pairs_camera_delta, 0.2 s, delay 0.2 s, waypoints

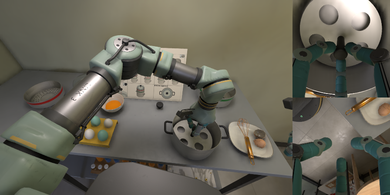R 414 144 350, 0 72 69, 98 -13 13, 36, tips 0 -26 146, 22 13 147, -22 13 147. L 208 131 547, 0 72 69, -66 -52 54, 20, tips 0 16 148, 16 -9 148, -17 -10 148. Base. Head 14 44. Camera 566, 0 -72 -70

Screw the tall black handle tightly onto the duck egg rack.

R: position x=+0 y=+0 z=+0 rotation rx=+0.3 ry=+0.3 rz=-0.3 grip=-1 thumb thumb_x=+0 thumb_y=+0 thumb_z=+0 index index_x=-1 index_y=+0 index_z=-2 middle middle_x=+1 middle_y=-1 middle_z=-1 | L: position x=+0 y=+4 z=+3 grip=-19 thumb thumb_x=+0 thumb_y=-23 thumb_z=-15 index index_x=-28 index_y=+16 index_z=-20 middle middle_x=+30 middle_y=+18 middle_z=-21 | base forward=+0 left=-1 turn_left=+0.0
